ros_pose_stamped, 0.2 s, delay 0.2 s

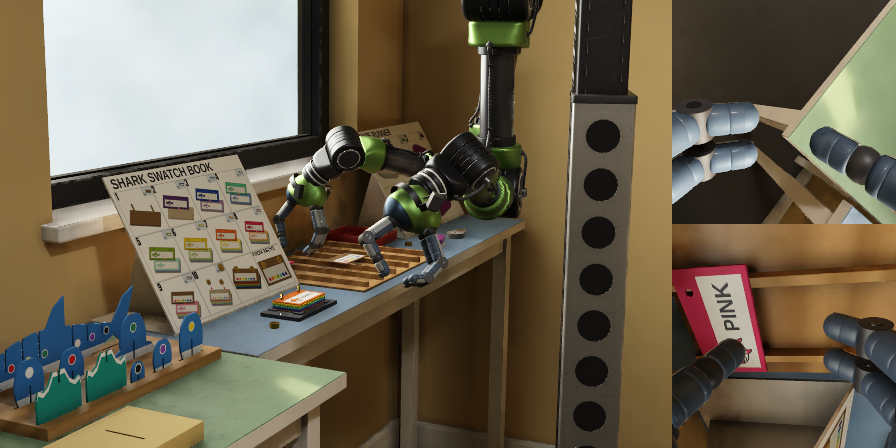R 503 5 827, 16 10 -98, -95 28 -13, 47, tips 0 -32 145, 12 31 147, -12 31 147. L 197 641 908, 14 50 -85, 87 35 35, 27, tips 0 23 129, 12 -22 131, -12 -22 131. Base. Camera -14 2164 1270, 19 -97 -18, -98 -20 0
right_pose: {position: {x: 0.5027, y: 0.0055, z: 0.8267}, orientation: {x: -0.601, y: 0.793, z: -0.009, w: 0.094}}
right_gripper: {position: 0.0467}
right_thumb: {thumb_x: 0.0000, thumb_y: -0.0323, thumb_z: 0.1454}
right_index: {index_x: 0.0115, index_y: 0.0315, index_z: 0.1467}
right_middle: {middle_x: -0.0115, middle_y: 0.0314, middle_z: 0.1467}
left_pose: {position: {x: 0.1973, y: 0.6409, z: 0.9079}, orientation: {x: -0.510, y: -0.816, z: -0.260, w: 0.078}}
left_gripper: {position: 0.0272}
left_thumb: {thumb_x: 0.0000, thumb_y: 0.0227, thumb_z: 0.1295}
left_index: {index_x: 0.0115, index_y: -0.0216, index_z: 0.1307}
left_middle: {middle_x: -0.0115, middle_y: -0.0216, middle_z: 0.1307}
base: {forward: 0.0000, left: 0.0000, turn_left: 0.000}

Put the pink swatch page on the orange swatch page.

right_pose: {position: {x: 0.5547, y: -0.0105, z: 0.8184}, orientation: {x: -0.605, y: 0.796, z: 0.001, w: 0.000}}
right_gripper: {position: 0.0472}
right_thumb: {thumb_x: 0.0000, thumb_y: -0.0321, thumb_z: 0.1454}
right_index: {index_x: 0.0115, index_y: 0.0319, index_z: 0.1469}
right_middle: {middle_x: -0.0115, middle_y: 0.0319, middle_z: 0.1470}
left_pose: {position: {x: 0.1976, y: 0.6410, z: 0.9078}, orientation: {x: -0.509, y: -0.817, z: -0.261, w: 0.077}}
left_gripper: {position: 0.0280}
left_thumb: {thumb_x: 0.0000, thumb_y: 0.0228, thumb_z: 0.1296}
left_index: {index_x: 0.0115, index_y: -0.0217, index_z: 0.1306}
left_middle: {middle_x: -0.0115, middle_y: -0.0217, middle_z: 0.1306}
base: {forward: 0.0001, left: 0.0000, turn_left: 0.000}
